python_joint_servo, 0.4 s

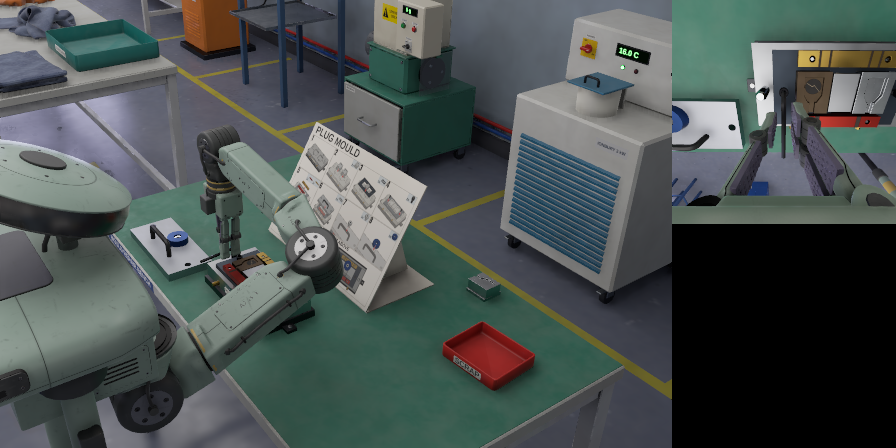R joints 6 109 -73 97 -68 104 97, 555 346 105, -1 0 -100, 0 -100 0, 18. Torso joints 506. Base. Camera -38 -960 984, 48 72 -50, 83 -56 0
arm.servo_j([0.105, 1.905, -1.268, 1.695, -1.185, 1.811, 1.690])
arm.gripper.move(0.018)
torso.move(0.506)
base.move(0.000, 0.000, 0.000)

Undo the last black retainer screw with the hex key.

arm.servo_j([0.050, 1.953, -1.252, 1.637, -1.147, 1.839, 1.708])
arm.gripper.move(0.000)
